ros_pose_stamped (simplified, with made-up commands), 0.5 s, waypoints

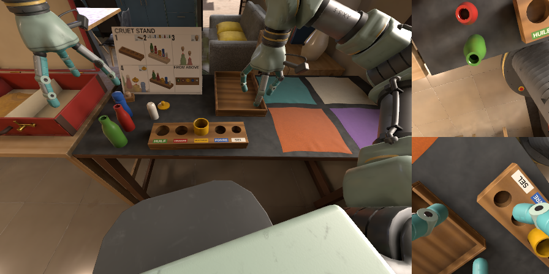R 459 -302 188, 1 1 -100, 0 100 1, 74, tips 0 -45 146, 39 22 147, -39 23 146. L 538 190 260, -1 0 -100, -9 -100 0, 142, tips 0 82 147, 71 -41 147, -71 -41 147. Base. Head -16 50. Camera 100 -22 477, 61 -18 -77, -28 -96 0
right_pose: {position: {x: 0.4589, y: -0.3016, z: 0.1882}, orientation: {x: 0.000, y: 1.000, z: 0.003, w: 0.003}}
right_gripper: {position: 0.0740}
right_thumb: {thumb_x: 0.0000, thumb_y: -0.0447, thumb_z: 0.1463}
right_index: {index_x: 0.0389, index_y: 0.0224, index_z: 0.1466}
right_middle: {middle_x: -0.0392, middle_y: 0.0229, middle_z: 0.1463}
left_pose: {position: {x: 0.5385, y: 0.1903, z: 0.2602}, orientation: {x: 0.999, y: -0.044, z: -0.003, w: 0.001}}
left_gripper: {position: 0.1421}
left_thumb: {thumb_x: 0.0000, thumb_y: 0.0820, thumb_z: 0.1466}
left_index: {index_x: 0.0711, index_y: -0.0410, index_z: 0.1465}
left_middle: {middle_x: -0.0711, middle_y: -0.0410, middle_z: 0.1465}
base: {forward: 0.0000, left: 0.0000, turn_left: 0.000}
head: {pan: -0.282, tilt: 0.876}

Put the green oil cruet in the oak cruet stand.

right_pose: {position: {x: 0.4594, y: -0.3011, z: 0.1888}, orientation: {x: 0.000, y: 1.000, z: 0.002, w: 0.002}}
right_gripper: {position: 0.0736}
right_thumb: {thumb_x: 0.0000, thumb_y: -0.0443, thumb_z: 0.1463}
right_index: {index_x: 0.0386, index_y: 0.0221, index_z: 0.1465}
right_middle: {middle_x: -0.0389, middle_y: 0.0227, middle_z: 0.1465}
left_pose: {position: {x: 0.5390, y: 0.1920, z: 0.2450}, orientation: {x: 0.999, y: -0.051, z: 0.000, w: 0.001}}
left_gripper: {position: 0.1137}
left_thumb: {thumb_x: 0.0000, thumb_y: 0.0656, thumb_z: 0.1469}
left_index: {index_x: 0.0535, index_y: -0.0309, index_z: 0.1470}
left_middle: {middle_x: -0.0535, middle_y: -0.0309, middle_z: 0.1470}
